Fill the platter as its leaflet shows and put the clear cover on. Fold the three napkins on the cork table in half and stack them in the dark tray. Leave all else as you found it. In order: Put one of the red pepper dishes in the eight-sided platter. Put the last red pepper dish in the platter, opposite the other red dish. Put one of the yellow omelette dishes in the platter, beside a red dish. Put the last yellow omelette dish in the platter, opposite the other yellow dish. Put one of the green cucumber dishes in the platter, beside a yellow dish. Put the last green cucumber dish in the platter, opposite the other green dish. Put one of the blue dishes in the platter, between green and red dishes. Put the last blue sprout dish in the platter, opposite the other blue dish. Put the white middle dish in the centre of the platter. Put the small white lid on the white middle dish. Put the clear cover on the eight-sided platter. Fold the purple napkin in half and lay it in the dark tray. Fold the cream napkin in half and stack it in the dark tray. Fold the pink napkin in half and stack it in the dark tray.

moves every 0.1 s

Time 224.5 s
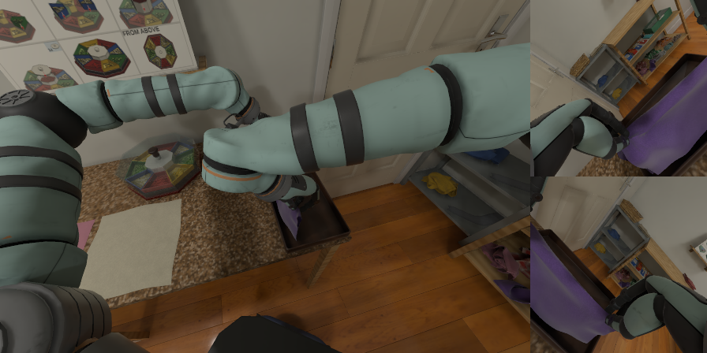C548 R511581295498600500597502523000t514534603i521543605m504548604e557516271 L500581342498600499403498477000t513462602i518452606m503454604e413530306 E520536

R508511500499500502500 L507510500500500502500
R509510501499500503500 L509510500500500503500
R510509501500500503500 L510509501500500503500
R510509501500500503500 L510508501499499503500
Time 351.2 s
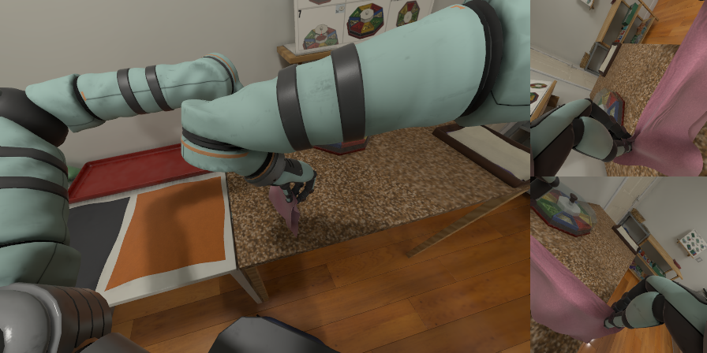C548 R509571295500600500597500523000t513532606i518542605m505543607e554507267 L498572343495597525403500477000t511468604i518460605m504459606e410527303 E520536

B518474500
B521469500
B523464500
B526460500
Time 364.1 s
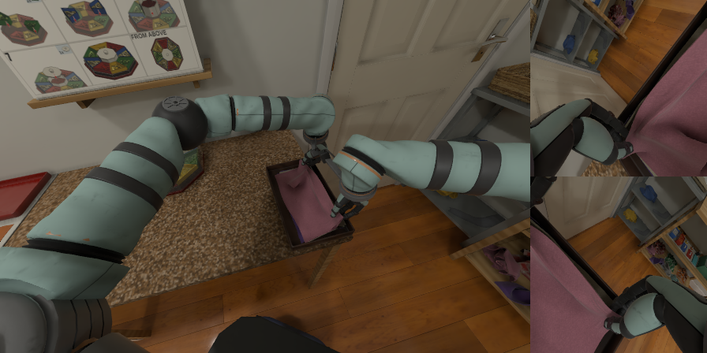C548 R539603302457590490588544520007t513531605i518548605m504551606e598538263 L527603350452587512415458469007t513471604i518452606m504450605e460539314 E520536

Rt500494500i499505500 Lt500504500i499496499
Rt500498500
Ri500498500m500499500 Li500501500
Rt500501500m500499500
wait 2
R500498499 L500497499
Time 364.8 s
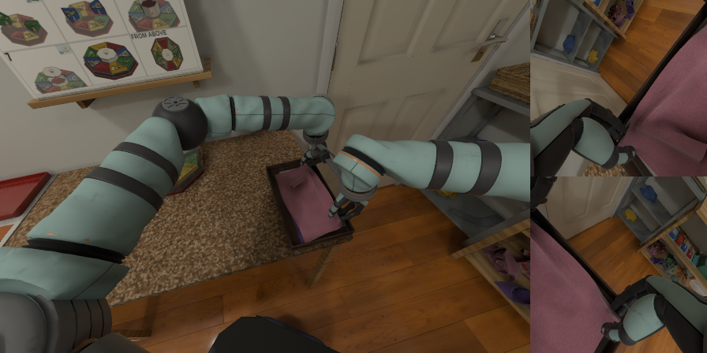C548 R539603302457590490588544520020t513523604i517556605m503555605e598538263 L527603350452587512415458469020t513477604i517444605m504444605e460539314 E520536

R501496499 L501496498
R502494499 L502495498
R502493499 L503493498
R503491500 L503491498
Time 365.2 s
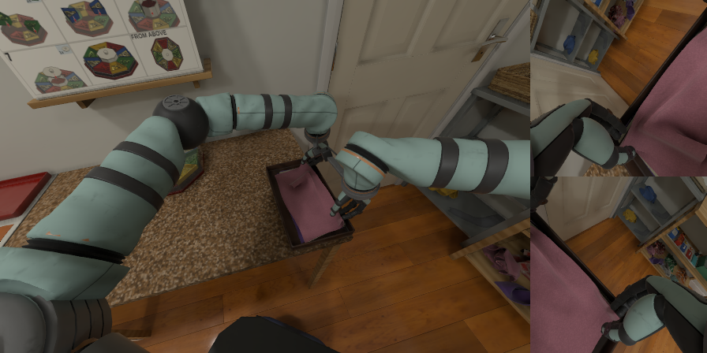C548 R540601302457590490588544520020t513523604i517556605m503555605e599537262 L528601350452587512415458469020t513477604i517444605m504444605e461538314 E520536

R504490500 L504489497
R504489500 L504489497
R504489500 L504490498
R504490500 L504490498
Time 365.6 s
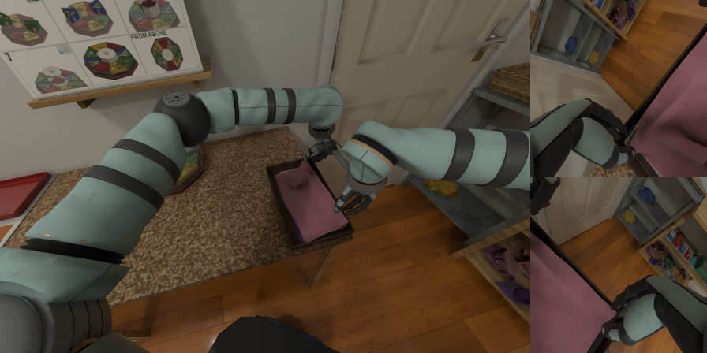C548 R541597303457590490587544520020t513523604i517556605m503555605e600535261 L530597349452587512415458469020t513477604i517444605m504444605e462537313 E520536

R504490500 L504490498
R503491500 L503491498
R502493500 L502493497
L501495498
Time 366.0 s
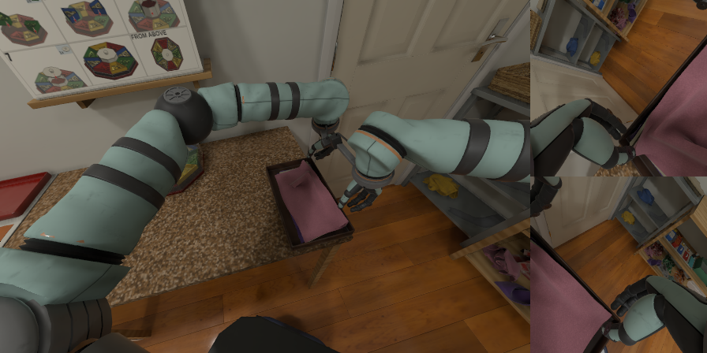C548 R543594303457590490587544520020t513523604i517556605m503555605e601532260 L531594349452587512415458469020t513477604i517444605m504444605e464535313 E520536

R500497499 L501497499
L500498499
R500498499
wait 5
R499499500
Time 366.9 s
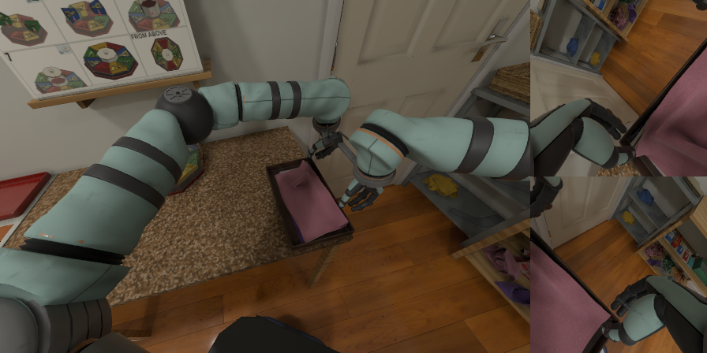C548 R543593303457590490588544520020t513523604i517556605m503555605e601532260 L532594349452587512415458469020t513477604i517444605m504444605e464535312 E520536

hold
R499498499
hold
hold
R498499499 L497498498
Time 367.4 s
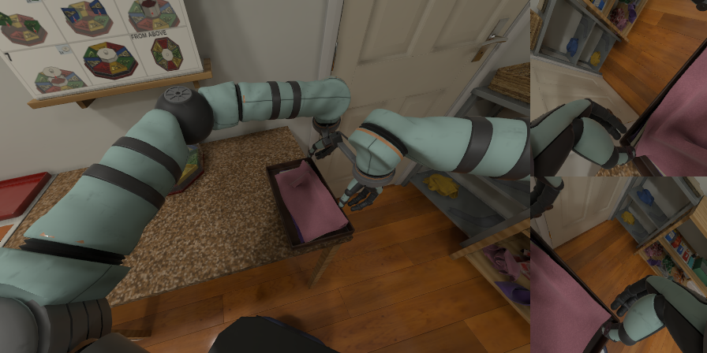C548 R543593303457590490588544520020t513523604i517556605m503555605e601532260 L532594349452587512415458469020t513477604i517444605m504444605e464535312 E520536

R496500498 L495499497499500499500
R492501497 L491500496497500498500
R489501497500500499500 L487501496496501498500e488500503
R486502496501500498500 L483501495495501498500
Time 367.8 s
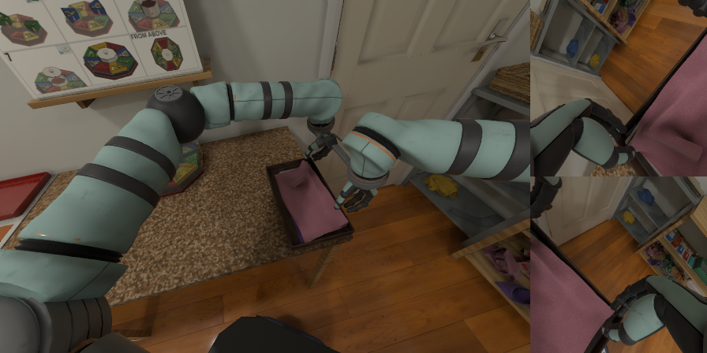C548 R540594303458590490588543520020t513523604i517556605m503555605e599532262 L528594347454588510414459471020t513477604i517444605m504444605e459534313 E520536

R484503496501500498500 L480501494494500497500
R483503496500500498500 L480502494493500497500
R484504495 L480503494493500497500
R486504496501500499500 L482503495494500497500
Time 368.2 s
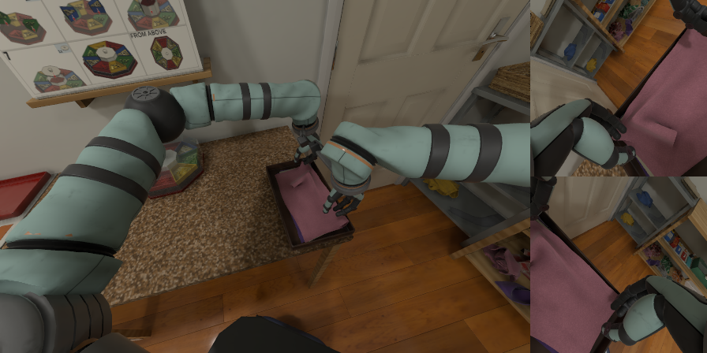C548 R533596301460591490589541520020t513523604i517556605m503555605e593533265 L520596345459591501412460475020t513477604i517444605m504444605e449535315 E520536

R487505497501500499500 L485504495495500498500
R489507497500500499500 L487506495496500498500
R491508497500500499500 L489507495496500498500
R493508498 L491508496497500499500
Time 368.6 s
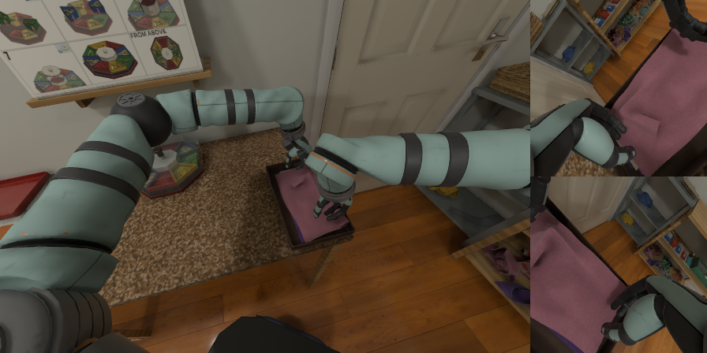C548 R529599300462592491590539521020t513523604i517556605m503555605e589535268 L515598343462592496410462477020t513477604i517444605m504444605e442537315 E520536

R494509499 L493509496498500499500
R495509499500500499500e494511504 L494508496498500499500
R495508498 L494508496
R496506499 L496506497499500499500
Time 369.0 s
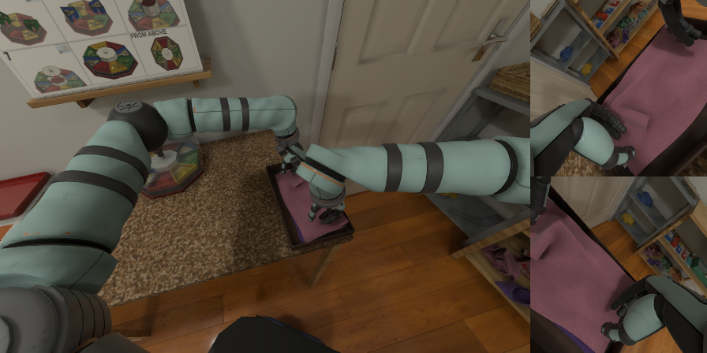C548 R526604300463593491590538521020t513523604i517556605m503555605e586539270 L511604342463593493410462479020t513477604i517444605m504444605e439540315 E520536

R497505499501500500500 L497505497
R498503499 L498503498
R499501499 L498501498
hold
